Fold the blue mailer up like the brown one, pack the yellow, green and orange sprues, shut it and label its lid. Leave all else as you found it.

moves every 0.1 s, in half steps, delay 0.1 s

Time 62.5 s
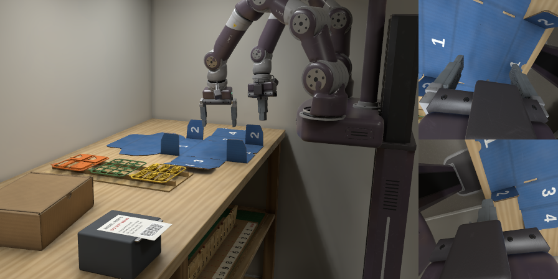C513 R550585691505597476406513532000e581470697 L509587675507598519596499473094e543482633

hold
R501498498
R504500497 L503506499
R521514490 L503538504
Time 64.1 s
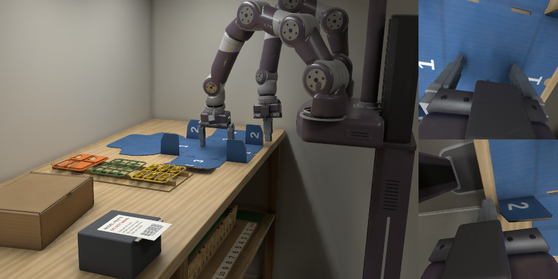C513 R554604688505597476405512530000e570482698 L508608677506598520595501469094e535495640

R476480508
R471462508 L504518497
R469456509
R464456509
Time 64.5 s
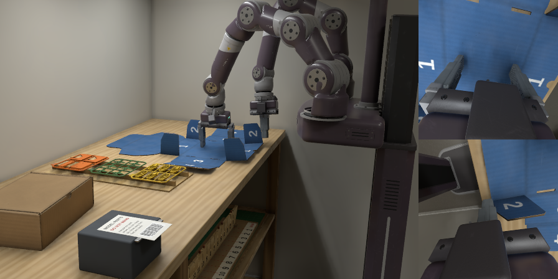C513 R550599689505597476405512530000e570478699 L508608677506598520595501470094e535495640

R456460512
R450464515
R445474517
R443482516
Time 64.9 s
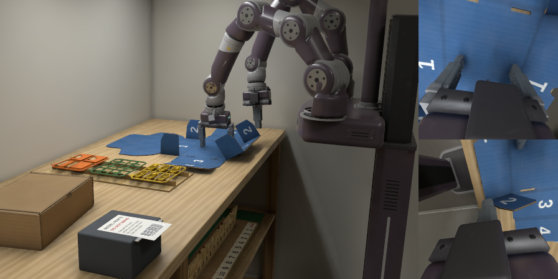C513 R542591692506597477406513530000e571475699 L508608677506598520595501470094e535495640

R440492517
R439500519
R441510520
R446516518
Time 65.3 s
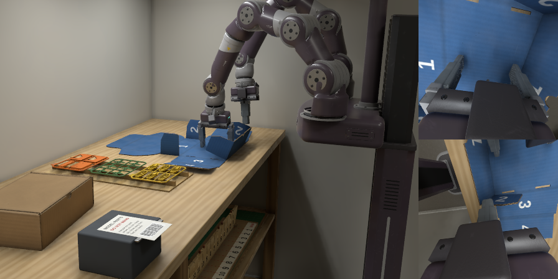C513 R532589695506597476406513530000e567477700 L508608677506598520595501470094e535495640

R463514511
hold
R514494494
R546480485
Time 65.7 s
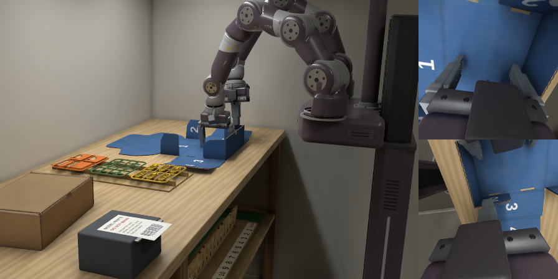C513 R525591697505597477406512530000e563480701 L508608677506598520595501470094e535495640

R570476477
R567476478
R514466494502500505500
R453460514502500510500
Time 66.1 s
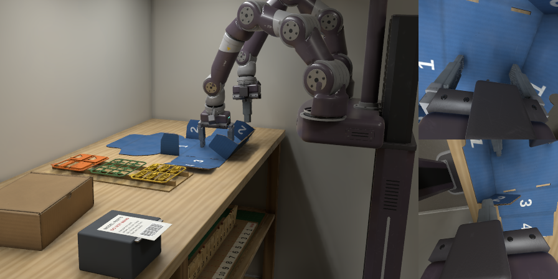C513 R538586693504597477405511531000e573473699 L508608677506598520595501470094e535495640

R402474532504500511500
R376496539504500511500
R363510541504500511500
R362512543503500513500
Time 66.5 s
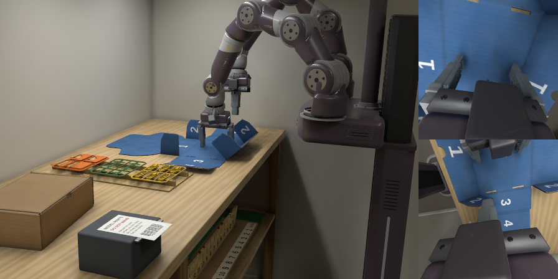C513 R517582700496598479405503531000e564479702 L508608677506598520595501470094e535495640

R361512545504500513500
R362510543504500513500
R365510542504500513500
R373516540504500513500
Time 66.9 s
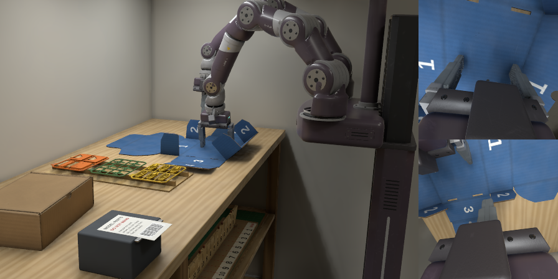C513 R489584709490598482405495530000e549493706 L508608677506598520595501470094e535495640

R412542528
R457570514501502507500
R487588503
R502586496
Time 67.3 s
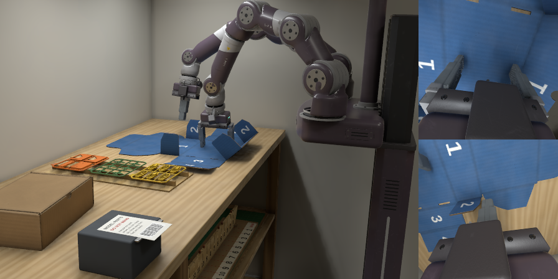C513 R474594714485597483405491530000e541508709 L508608677506598520595501470094e535495640

R512556495
R519518494
R521480493503500504500
R522464491504500506500
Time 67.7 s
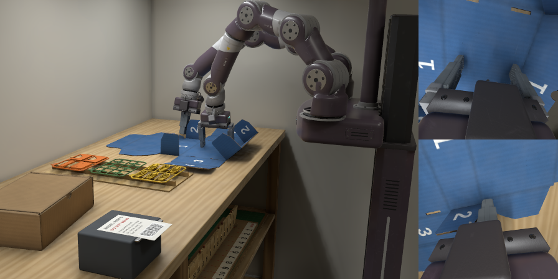C513 R475603713483597483406489531000e541508708 L508608677506598520595501470094e535495640

R528456489503500508500
R530456488503500508500
R538460487503498508500
R545466486503498508500
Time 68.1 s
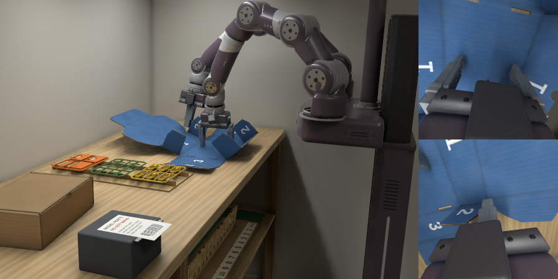C513 R481595711476596486407482531000e548496706 L508608677506598520595501470094e535495640

R548472484502500505500
R551480483502500505500
R554488482504500506500
R556496481504500506500
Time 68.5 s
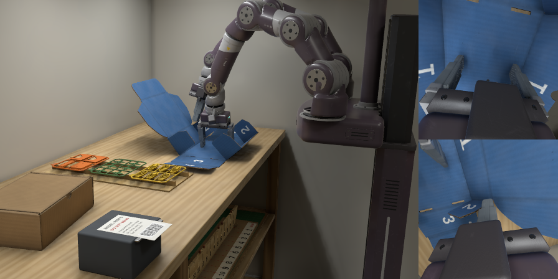C513 R490589709470594488408474530000e557487704 L508608677506598520595501470094e535495640

R556506481502498505500
R553512484502498505500
R536510491501500503500
R515506496
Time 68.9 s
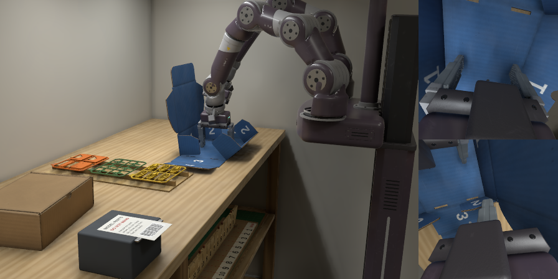C513 R500590705464593490410468529000e563484702 L508608677506598520595501470094e535495640

hold
hold
R508508497e493498501 Le495514502
R513514496
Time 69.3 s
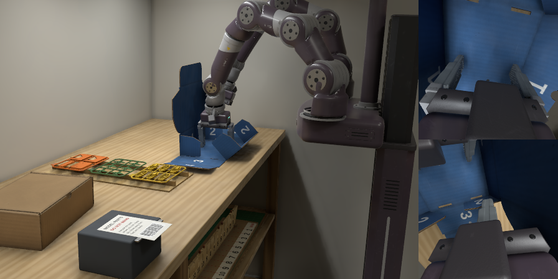C513 R501590705464593489410468529000e563483702 L508608677506598520595501470094e535495640

R511514496
R508510497 L504510497
L504474497
L504432497
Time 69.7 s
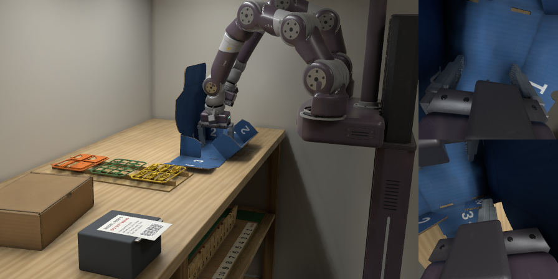C513 R502591705463592489410468529000e564483701 L508608677506598520595500470094e535494640

L500398500
L502394496
L504412479
L503434457499500502500
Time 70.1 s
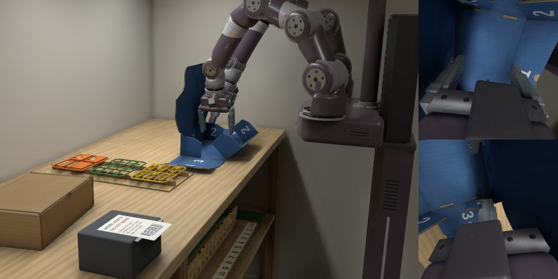C513 R502591705464593489410468529000e564483701 L508589676506598521595500470094e542482633

L504462428
L504482406501500503500
L505494395501500503500
L506496394500500504500
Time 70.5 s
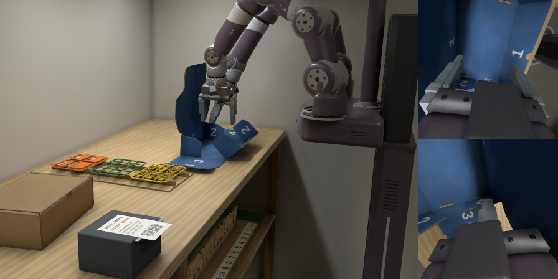C513 R502591705464593489410468529000e564483702 L509582661504598521595502470094e546475622

L506496394
L507496401499500502500
L505496436499500502500
L504498473
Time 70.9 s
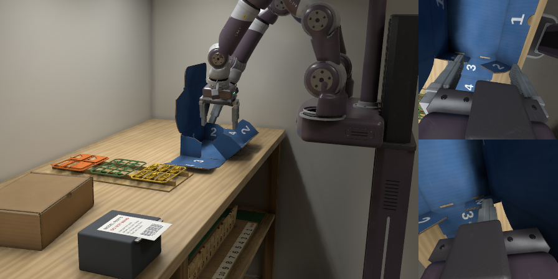C513 R502591705464593490410468529000e564483702 L509582642502597522595504470094e549472614

hold
hold
R505512498 L507518499
R504514497 L512536499
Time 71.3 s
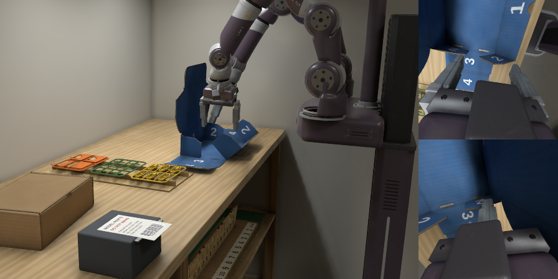C513 R502591705464593489410468529000e564483702 L510582639502598522595505470094e549472612

L514544498
L510540498500498500500
L497526501
L483510507
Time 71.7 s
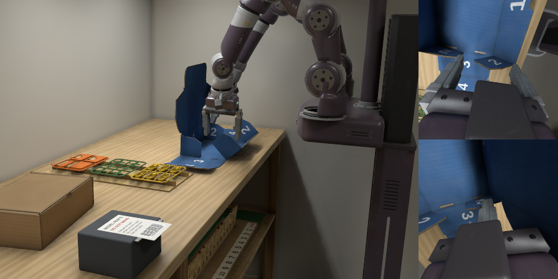C513 R502591705464593490410468529000e564483702 L512590639502598521595504470094e545476614

L471496510
L462492513
L457494514
L455500514
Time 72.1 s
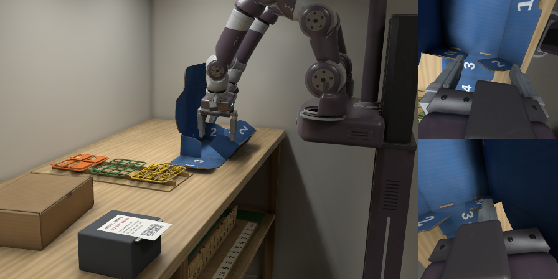C513 R502591705464593490410468529000e564483702 L506590641503598521595504470094e541478615

L455504514
L460508513
L470512512499500497500
L483512507497500492491
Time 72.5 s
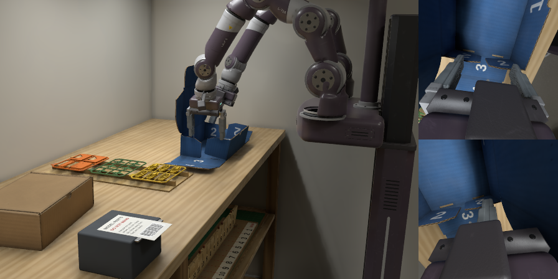C513 R502591705464593490410468529000e564483702 L497591643503598521595503470094e536482617

L494508508
L499504511500500500491
L502506510
L504508506
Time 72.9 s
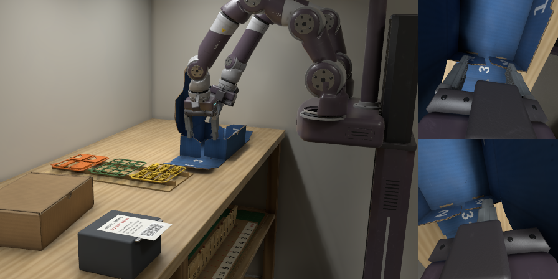C513 R502591705464593490410468529000e564483702 L496591645507598520596499470076e534483618

R504514497
hold
hold
L503512504
R504510500 L503514504
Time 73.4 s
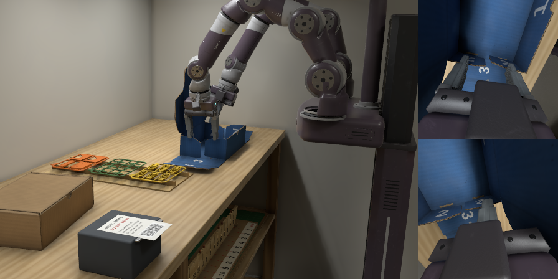C513 R502591705463593490410468529000e564483702 L496592645507598520596500471076e534483618

R505486503496508491500
R512462508492518485500
R516464526487540482500 L504514502
R527484540484560479500
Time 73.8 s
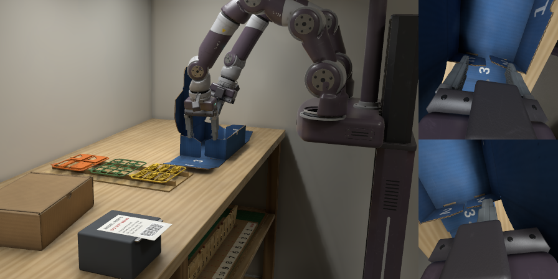C513 R504586706469594489411475538000e564478703 L496592645506598520596500470075e534483618

R532500547482572478500
R533504546484574479500
R533506546484574479500
R534506544482574478500
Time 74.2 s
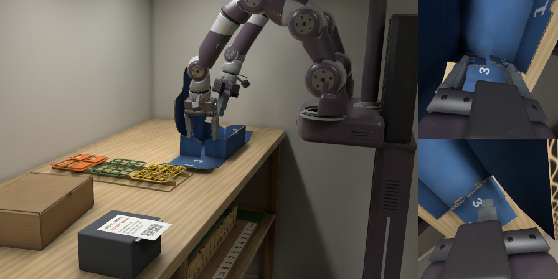C513 R510586714477597490434492575000e564478706 L496592645506598520595500470075e534483618

R534506544482574478500
R532506543482572478500
R536510545483572476500
R534514548484570479500
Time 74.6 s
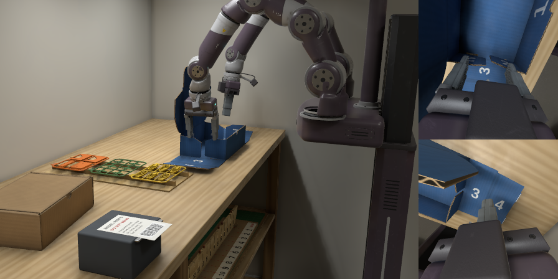C513 R518588725488598486488513598000e564479714 L496592645506598520595500470075e534483618

R531524546484560483500
R526536546482546487500
R522554549482526496500
R518564549483508503500
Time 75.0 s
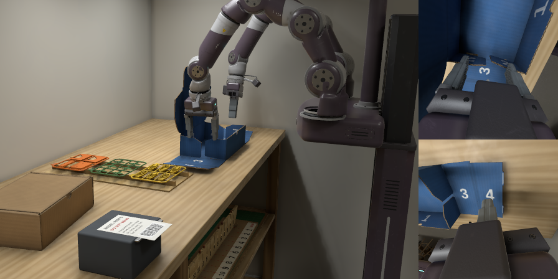C513 R524594735493597477528525593000e563486726 L496592645506598520595500470075e534483618

R512544530489500504500
R504516511
R500500500
hold
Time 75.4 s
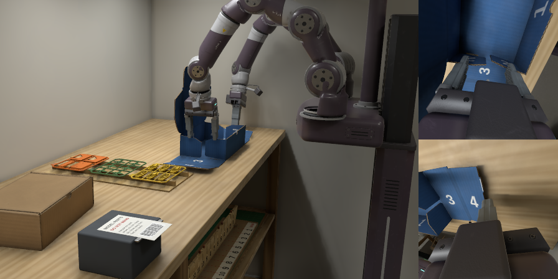C513 R526601741491595470529531590000e563492731 L496592645506598520595500470075e534483618

hold
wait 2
R497498496
hold
hold
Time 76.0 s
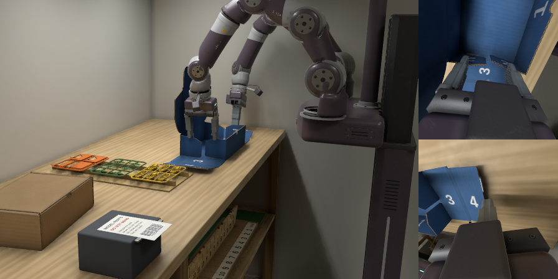C513 R526601740491595470529531591000e563492731 L496592645506598520595500470075e534483618

hold
R504512502508500497500
R506524505513500496500
R506530505516500495500
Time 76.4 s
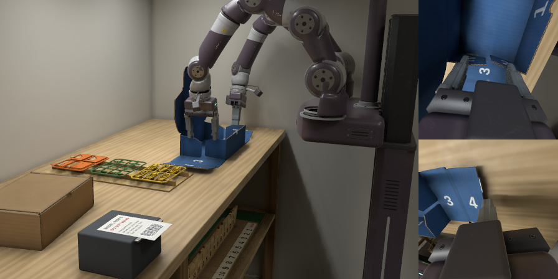C513 R526604741492596475529526592000e562492730 L496592645506598520595500470075e534483618

R507526504516502495500
R502516492513502497500
R495504479504500500500
R495496479490500502500
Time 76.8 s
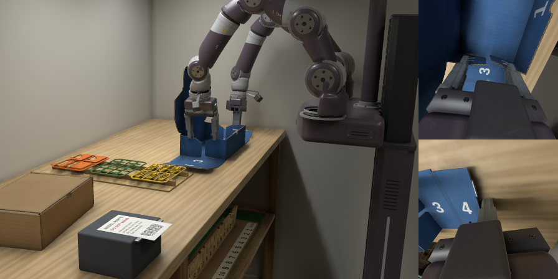C513 R527608740494598482530519593000e560493728 L496592645506598520595500470075e534483618

R497494487479500505500
R498494490473500509500
R496492489473500509500
R494474481476500508500
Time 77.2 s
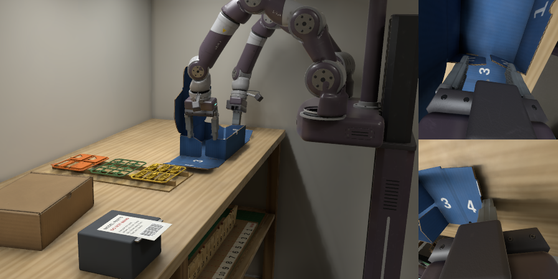C513 R526606738489594467529535589000e561495733 L496592646506598520595500470075e534483618

R490458471481500506515
R487448464487502504500
R486446462492502503523
R487448460497500501500
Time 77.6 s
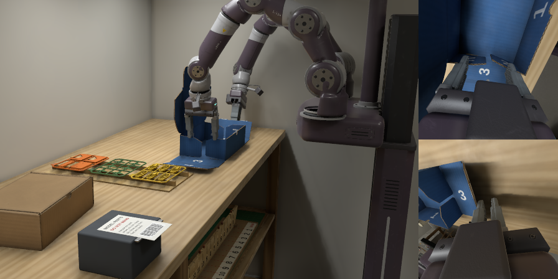C513 R524597732486589458528545585031e564490730 L496592646506598520595500470075e534483618

R487452460503500499517
R486458455504500497500
R484464452504500497512
R482476446503500499500
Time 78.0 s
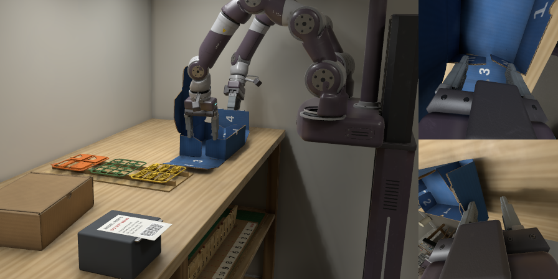C513 R521588723487591460528542586060e565483722 L496592646506598521595501470075e534483618

R481488444502500501510
R480498441
R480506441498500499504
R481514444
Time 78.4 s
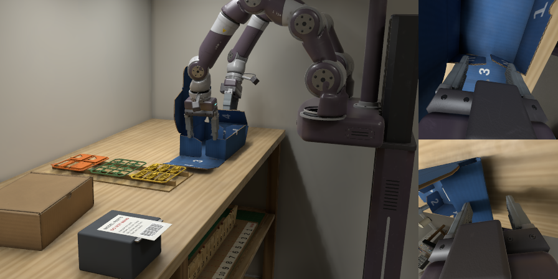C513 R518587712487591460528542586074e563481715 L496592646506598521595500470075e534483618

R482520446497498501500
R483520445495498502500
R485516445495500502491
R486512455500500500500
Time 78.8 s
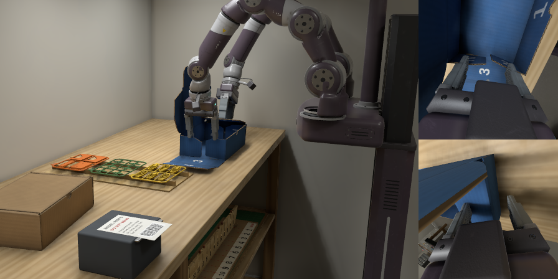C513 R514590700486589457528545585065e560483711 L496592646506598521595500470075e534483618

R490512466505500498490
R495518484511500496500
R501528498519498494492
R502534505527498491500
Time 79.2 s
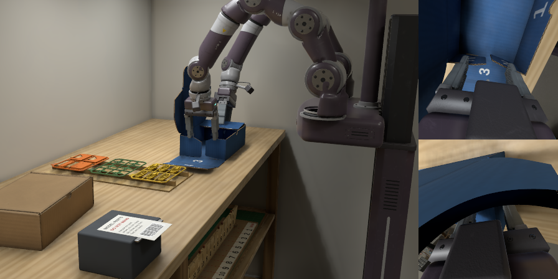C513 R513594697488593464529538588047e557484706 L496592646506598521595500470075e534483618

R504536506530500488489
R503532508535500488500
R504528511536500491490
R504524520538500496492
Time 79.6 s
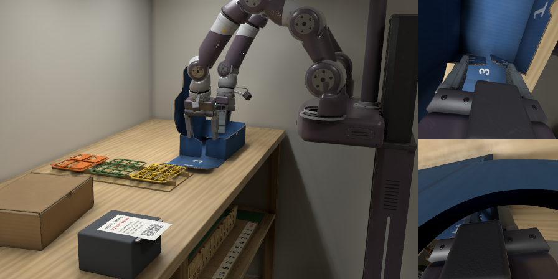C513 R513600699495599487531514594027e553486700 L496592646506598521595500470075e534483618

R505522527537500503496
R504520524538502510500
R499514515536502513493
R496508507530502521500
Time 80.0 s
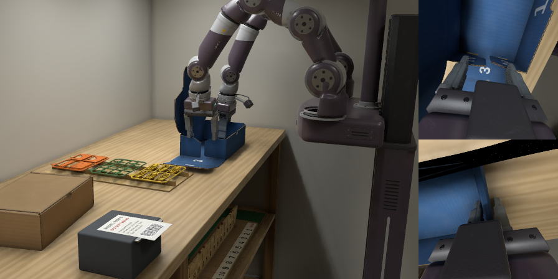C513 R513604702490599513532491594022e552487693 L496592645506598521595500470075e534483618

R495506506524502528494
R496506504520502532500
R496506504518502536500e572538482 Le494506504
R496508503515502532500
